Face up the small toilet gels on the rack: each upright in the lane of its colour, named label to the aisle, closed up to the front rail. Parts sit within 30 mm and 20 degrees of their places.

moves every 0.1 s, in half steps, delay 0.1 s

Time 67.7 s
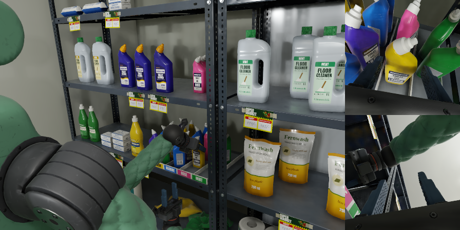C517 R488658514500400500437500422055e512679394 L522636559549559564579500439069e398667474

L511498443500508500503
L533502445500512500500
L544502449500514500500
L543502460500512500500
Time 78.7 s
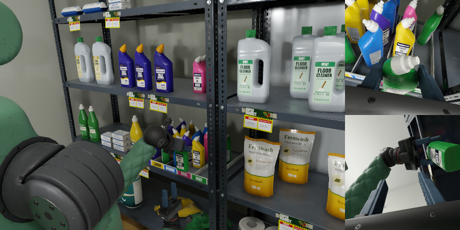C517 R488658514500400500554500584055e454692394 L506626539550555567580500441055e391676463

L521534532497506504500
L506538512496504504500
L497534499493502504500
L496524496495500503500e493502504
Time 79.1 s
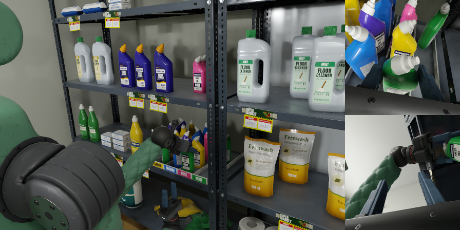C517 R488658514500400500554500584055e454693394 L513633548552556564578500437055e392674467

L496510497498500501514e495498507
L497502499
hold
hold
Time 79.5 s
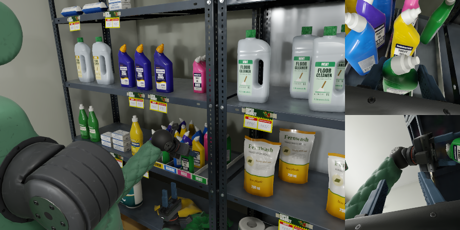C517 R488658514500400500554500584055e454692394 L512637548551558563578500437056e391674466

hold
hold
R512496487502500499500 L486490485499500503500
R526496476e525502492 L473482469499498503500
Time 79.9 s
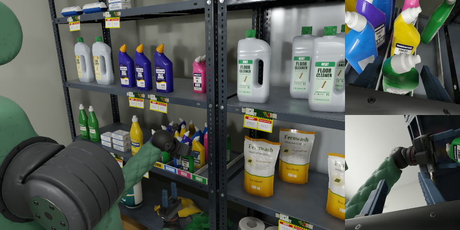C517 R488658514500400500554500584055e454692394 L512637548551559563578500437069e390674466

R544496462 L467478456496498502500
R553498455 L469476453495498503489
R548498458 L488474450496502504500
R536498469 L511474452496504504500
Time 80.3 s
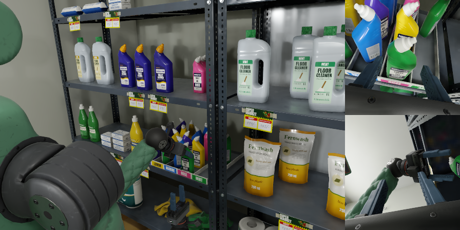C517 R496657507500400500554500584055e458694388 L507634540549561562578500438069e389676464

R519496484 L536476461494508505500
R504496496 L554478473494510505500
L565482496496510504500
L572486518496508504500
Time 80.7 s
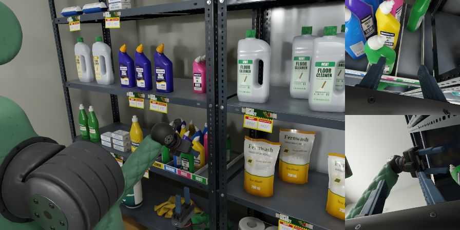C517 R502658503500400500554500584055e460695385 L515629532550566556575500433058e397673463

L572494540496508504500
L569500557495508503500
L567508567495508503500
L567514569496506502500e539444545
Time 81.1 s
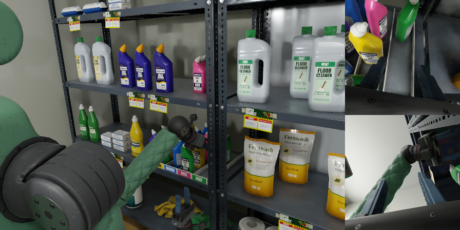C517 R502658503500400500554500584055e460695385 L531629542551569551571500429058e408664469

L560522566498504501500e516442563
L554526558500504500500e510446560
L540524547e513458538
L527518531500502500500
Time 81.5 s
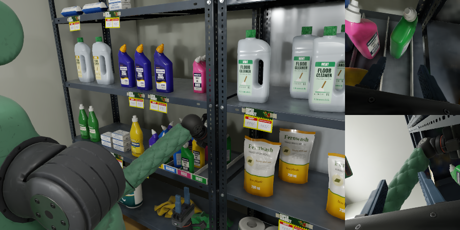C517 R502658503500400500554500584055e460695385 L543634553551571549568500427058e413652480

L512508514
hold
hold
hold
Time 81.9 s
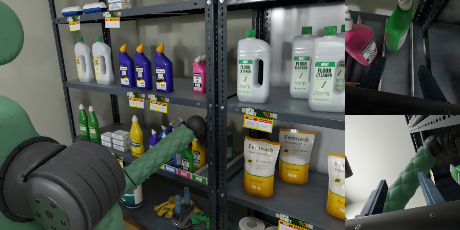C517 R502657503500400500554500584055e460695385 L547637558552571548568500427058e415649482

hold
hold
L505496511500496500512
L514496522499490498500
L522496534499484498500e530460516
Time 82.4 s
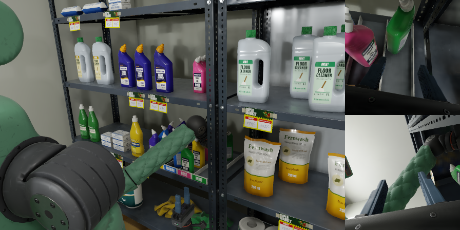C517 R502657503500400500554500584055e460695385 L548637559551571549569500428058e415649482

L528498542500480500500e528442533
L532498551502476499500e539432532
L532500555502474499500e551426521
L533502553500474500500e550416524
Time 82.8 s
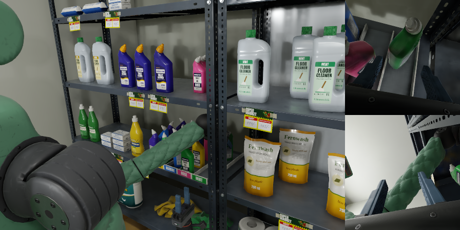C517 R502658503500400500554500584055e460695385 L555638569543571556580500440070e421639487

L532502549500478500500e548412525
L521504541500482500500
L511506530500488500500
L505502513500494500500
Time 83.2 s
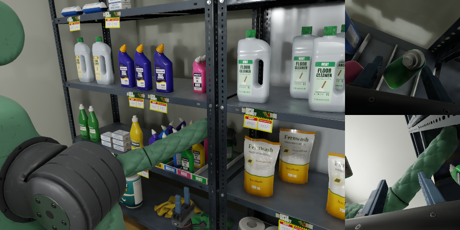C517 R502658503500400500554500584055e460695385 L561639580533571562588500453070e430624491

hold
hold
L496496500502500499460
L496496500502500499460
L497496499499500498460
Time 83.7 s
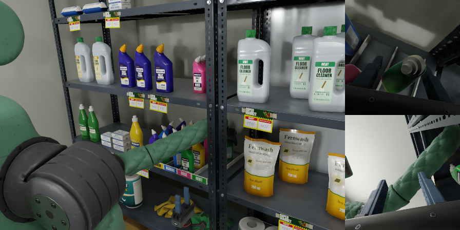C517 R501657503500400500554500584055e460695385 L562640581532571563589500454070e432621490

L496496497499500498460
R497498499500498500500 L496494496500500500490
R497498499500484500500 L491488487498504501490
R497496499500468500500 L485476474498508501490
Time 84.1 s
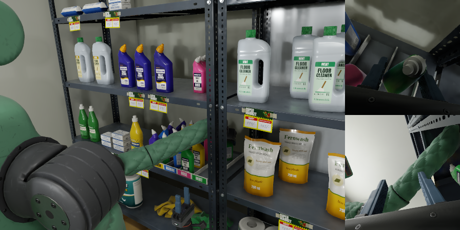C517 R502658503500400500554500584055e460695385 L562640581532571563589500454054e432622490

R499496498499448498500 L469466457496512502500
R496496497499432498500e568496492 L458460443496514502500
R498496496500424500500 L441462436498516501500
R499496498500426500500 L430468432498514501500
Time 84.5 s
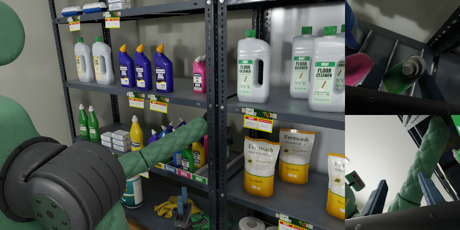C517 R501658503500400500521500598055e469695382 L556635573536573559585500448054e425630491

R497498499500440500500 L422478430498510501500e436562499
R497498499500456500500 L419484424500506500500e436562494
R497498499500476500500 L421490419502502499500e441564485
L424494415501496497500e448560477
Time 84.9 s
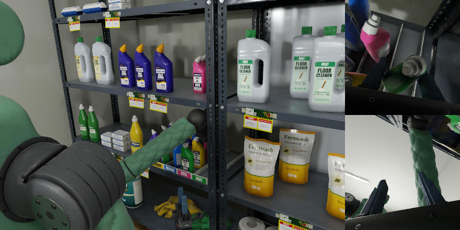C517 R502658503500400500476500597055e479694380 L541630558540573555581500441054e411645490

L427496414502492499500
L430498410502492499500
L432500409502490499500
L434500410502488499500
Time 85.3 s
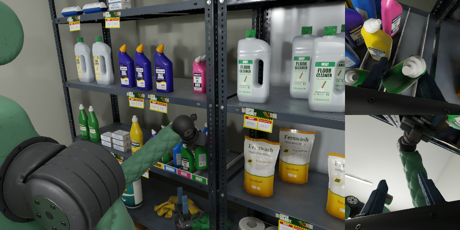C517 R502658503500400500472500596055e480694380 L527630542540572558582500443054e400658484

L436500409500488500500
L438502413500490500500e472538467
L444502421500492500500e473530473
L450502429500492500500e478526473
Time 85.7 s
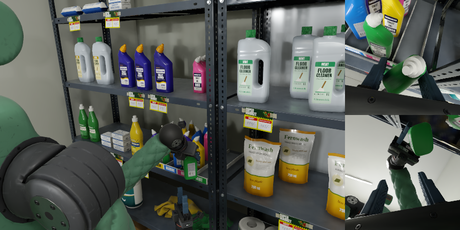C517 R502658503500400500473500596055e480694380 L512630521535571561587500450054e394667476

L462500443500494500500
L475500459500496500500
L486498478
L494498492500498500500
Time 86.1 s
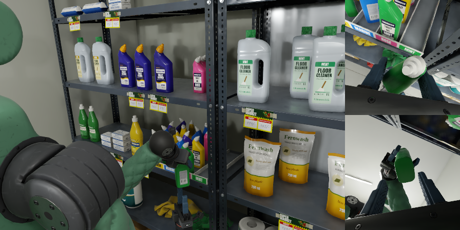C517 R502658503500400500473500596055e480693380 L504631509533571563589500454054e390672471

hold
hold
R497458499501498497500
R496422500499496498500
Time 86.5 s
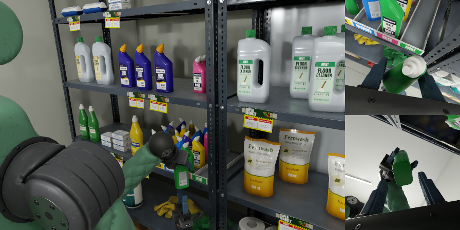C517 R502658503500400500473500596055e480693380 L504632508532571563589500455054e389672470

R496412497e515498499
R496428497500498500500e514498502
R497456499
hold
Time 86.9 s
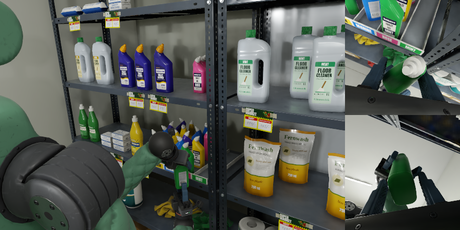C517 R501642503500400500471500596055e483693378 L504631508532571563589500455054e390672470

hold
R497496499500500500460
R496496497500500500460
R496496497500500500460
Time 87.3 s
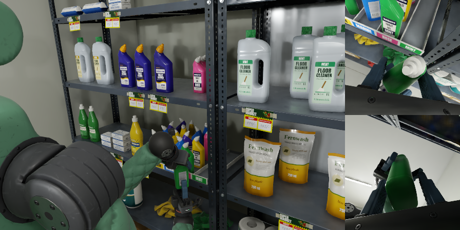C517 R501640503500400500470500596055e483693378 L504632508532571563589500455054e390672470

R497498499500500500460
R497498499500500500490
R497498499500500500490
R497496499500500500490 L497496499500500500524
hold
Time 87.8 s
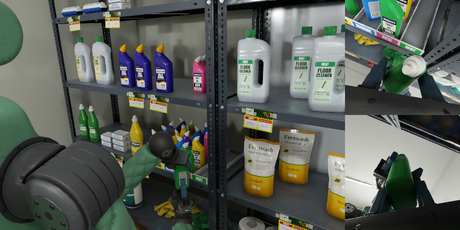C517 R501641503500400500470500596036e483693378 L504632508532571563589500455054e390672470

hold
hold
R499496498502496499500
R499496498502480499500 L499496498502504499500
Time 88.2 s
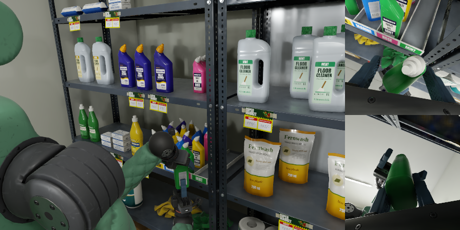C517 R501641503500400500470500596036e483693378 L504631508532571563589500455078e390672471

R497494499499458498500 L498494496503510496500
R497494499499432498500 L498494496506516495500
R497494499500414500500 L499492498508518494500
R497496499500406500500e586472506 L501492497508520494500
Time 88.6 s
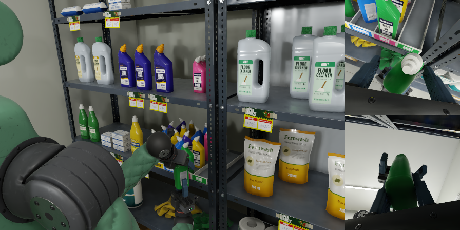C517 R501641503500400500443500582036e490692377 L504631508538569562586499449078e387673471

R497496499499404498500 L501490497510522493500
R497494499499404498500 L501492497510522493500
R497494499500402500500 L498492496508520494500
R497494499500402500500e573462519 L498492496506516495500
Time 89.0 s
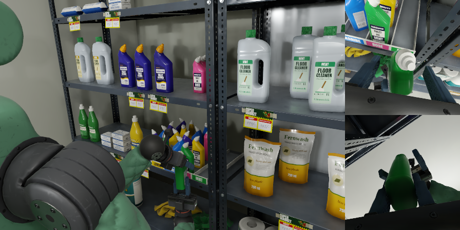C517 R501641503500400500404500527036e507686377 L505630507550563560577500436078e380674474

R497496499501402497500 L498492496504512496500
R499496498501402497500 L499494498504508498500
R497496499500406500500
R497494499500424500500
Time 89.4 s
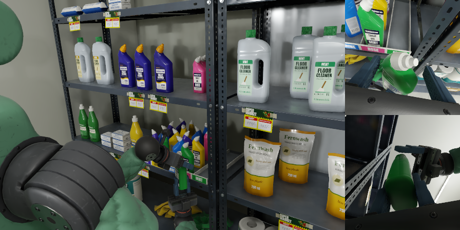C517 R501641503499400500410500456036e522678380 L505629507557559557571500429078e375674476

R496494497500444500500e532476520
R497494499500470500500
R497494499500490500500
hold
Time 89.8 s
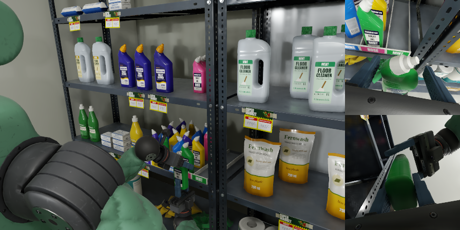C517 R502641503500400500437500422036e530673382 L505629507557559557571500429078e375674476

L497498499500500500460
L497498499500500500460
L497498499500500500460
L496496497499500498460
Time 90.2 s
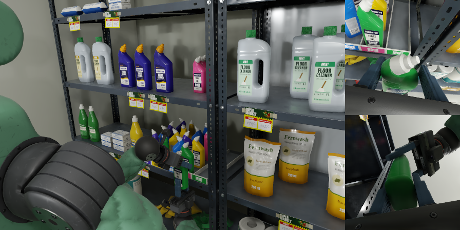C517 R502641503500400500438500422036e530673382 L505629507557559557571500429056e375674476

R497496499499500498519 L496496497499500498490
L498496496500500500490
L499496498500500500490
L497496499
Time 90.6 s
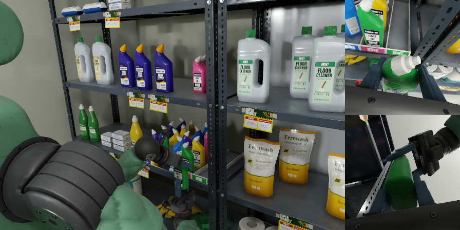C517 R502641503499400500438500422036e530673382 L505629507557559557571500429056e375674476

R497502499
R497528499
R497556499
R497576499
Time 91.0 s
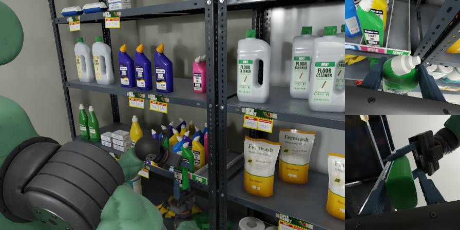C517 R502643503499400500438500422055e529673382 L505629507557559557571500429055e375674476

R497574499
R497546499
R497512499
hold
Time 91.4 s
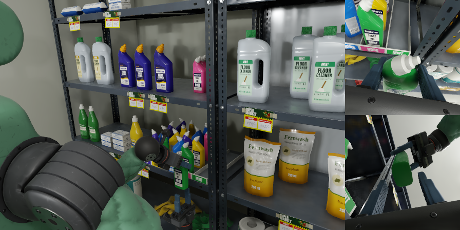C517 R501657503499400501438500422055e524676384 L505629507557559557571500429055e375674476

hold
L506494512
L516492528e511484521
L530490545502502499500
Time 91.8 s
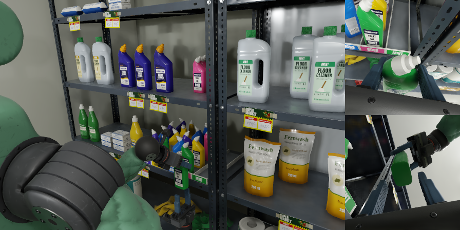C517 R501658503499400500438500422055e524676384 L506629508557559557571500429055e375674476

L540488561
L550488573502502499500
L557490577502504499500
L561494581
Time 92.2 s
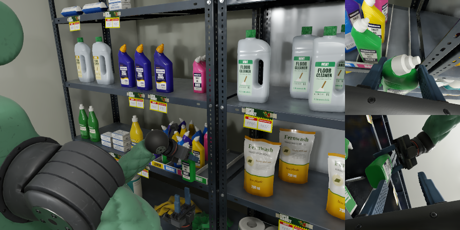C517 R501658503499400500438500422055e524676384 L515628520558558557570500428055e381668482

L564500582501502497500e540460531
L564508577e540462527
L561514572e543464519
L558522561500498500500e546468510
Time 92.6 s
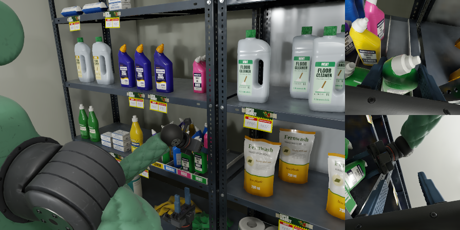C517 R501658503500400500438500422055e524676384 L527628536559558556569500427055e389661488

L549526552501496502500
L534526536499496503500
L521520523498496501500
L507512510
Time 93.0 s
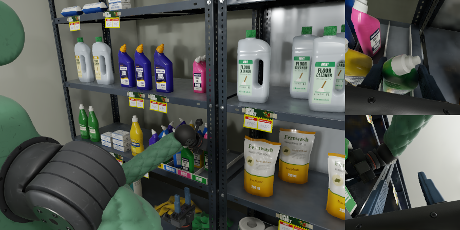C517 R501658503500400500438500422055e524676384 L540635549558558557570500429055e397655489

L499506503500500500514
hold
L496498497
hold
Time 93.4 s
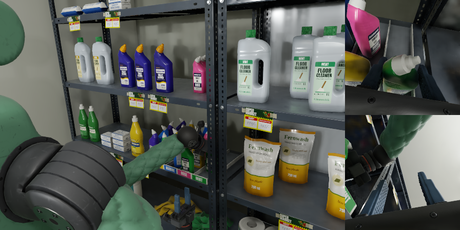C517 R501658503499400500438500422055e524676384 L541637551557559557571500429055e398655489

hold
hold
L489490488
L478480478498500501500
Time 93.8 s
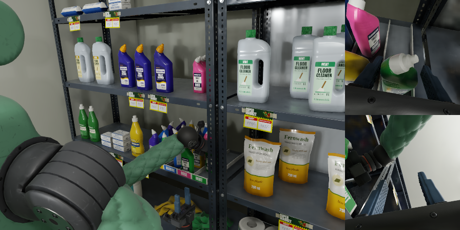C517 R501658503499400500438500422055e524676384 L541637551557559557571500429069e398655489

L461472464
L448468455496500502500
L437468442496502504500e469516500
L433468440496502504500e467514501
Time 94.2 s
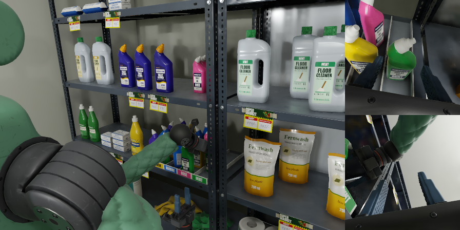C517 R501658503499400500438500422055e524676384 L532632542557561556571500429069e394658488

L430478446496502504500
L423486454495502507500
L420500471495502507500
L419514490495502507500
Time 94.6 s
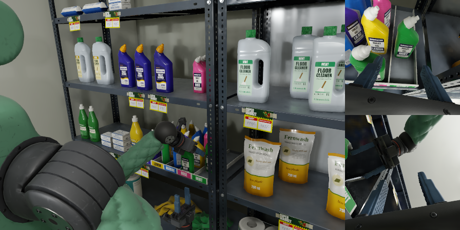C517 R501658503499400500438500422055e524676384 L519628532555564553569500428069e385662487

L421524504492504506500
L429524511494504505500
L444522513496502504500
L459518512497502504500
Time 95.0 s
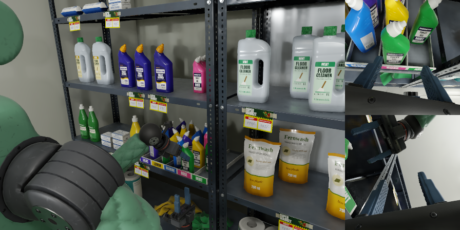C517 R501658503499400500438500422055e524676384 L504633532554569549568500426069e373667487

L477508507
hold
L497498499
hold
hold
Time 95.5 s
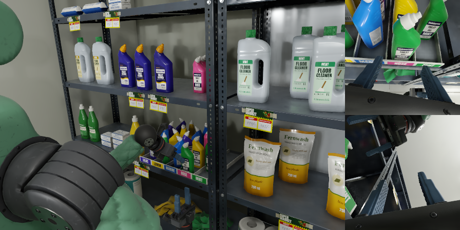C517 R501658503499400500438500422055e524676384 L498636534553570548567500426069e367668487

hold
L513498512
L530500528
L543500541498500501500
L549504544
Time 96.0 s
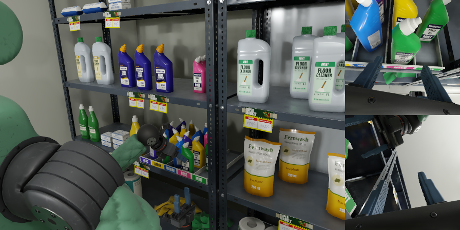C517 R501657503499400500438500422055e524676384 L501636537553570548567500426069e370667488

L546504542e537474519
L538504535
L518498518
L504496504
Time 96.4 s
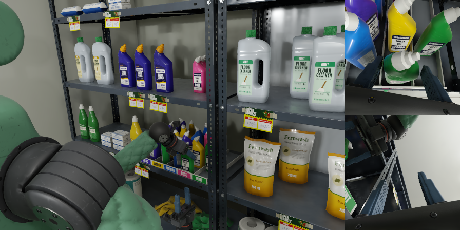C517 R501658503500400500438500422055e524676384 L511638546552571547567500426069e377662491

hold
L496496500500500500460
L497498499500500500460
L497498499500500500460
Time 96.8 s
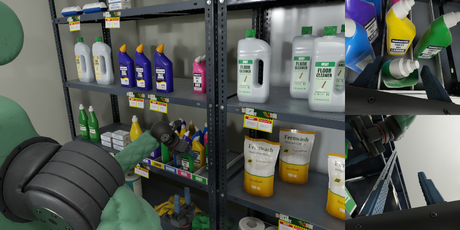C517 R501658503499400500438500422055e524676384 L512638547552571547567500426069e378661492

L497498499500500500490
L498488501500500500490
L501472506500500500490
L512456505502500499490
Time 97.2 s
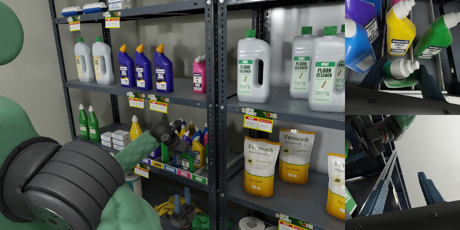C517 R501658503499400500438500422055e524676384 L512637547552571547567500426056e378661492

L526448498
L542454485502502499500
L555474476501504497500
L558490473503502496500
